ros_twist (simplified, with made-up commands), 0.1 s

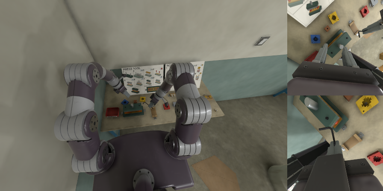R 397 -120 152, -10 44 -89, 75 -56 -36, 5. L 482 69 242, -1 -35 -94, -78 -59 22, 48. Camera 15 -10 881, 56 -8 -82, -14 -99 0

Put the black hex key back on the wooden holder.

right_twist: {linear: {x: -0.026, y: -0.087, z: -0.093}, angular: {x: -0.91, y: 0.67, z: -1.34}}
right_gripper: {position: 0.000}
left_twist: {linear: {x: 0.126, y: 0.034, z: -0.042}, angular: {x: 0.71, y: -0.30, z: -1.49}}
left_gripper: {position: 0.048}
